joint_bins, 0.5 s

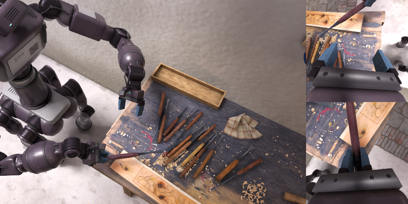R joints 49 43 -30 102 -137 63 5, 721 -166 110, 57 35 -74, 62 -78 10, 20. L joints 63 39 -30 94 -105 70 -51, 717 64 201, 23 -66 -71, -95 1 -31, 94. Torso joints 177. Camera 1112 -437 1321, -25 45 -86, 86 51 2

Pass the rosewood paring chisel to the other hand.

148 135 115 117 179 116 50 0 128 128 128 128 128 128 128 255 128
